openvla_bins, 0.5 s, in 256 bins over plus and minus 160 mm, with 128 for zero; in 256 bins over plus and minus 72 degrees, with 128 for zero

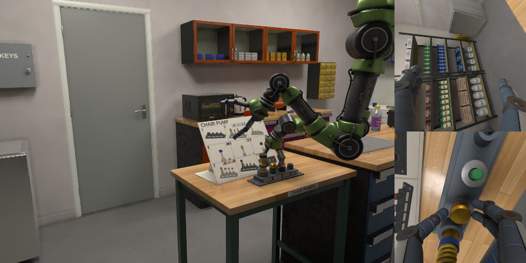R 398 174 1496, 4 98 18, 80 8 -60, 40, tips 0 -29 145, 12 28 147, -12 27 147. L 132 -49 1150, -91 32 26, 36 93 11, 126, tips 0 75 145, 12 -74 147, -12 -74 147. Base. Camera 537, -2 -98 -19

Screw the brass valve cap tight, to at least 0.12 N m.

127 128 128 128 115 126 81 128 128 128 128 128 128 128 128 128 128 128 128 128 128 128 255 128 128 128 128 128 128 128 128 128 128 128 128
